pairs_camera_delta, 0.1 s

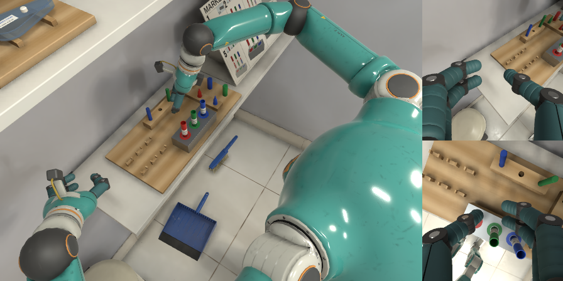R -103 -108 865, -31 53 79, 8 -81 58, 24, tips 0 -21 146, 12 20 147, -12 20 147. L -276 87 638, -20 -32 93, 97 -20 14, 29, tips 0 24 145, 12 -23 146, -12 -22 146. Base. Camera 790, -2 -57 -82

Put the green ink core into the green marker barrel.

R: position x=-10 y=-19 z=+21 rotation rx=-3.1 ry=-15.3 rz=+2.3 grip=-1 thumb thumb_x=+0 thumb_y=+0 thumb_z=+0 index index_x=+0 index_y=+0 index_z=+0 middle middle_x=+0 middle_y=+0 middle_z=+0 | L: position x=+0 y=+0 z=+0 grip=+1 thumb thumb_x=+0 thumb_y=+0 thumb_z=+0 index index_x=+0 index_y=-1 index_z=+0 middle middle_x=+0 middle_y=+0 middle_z=+0 | base forward=+0 left=+0 turn_left=+0.0
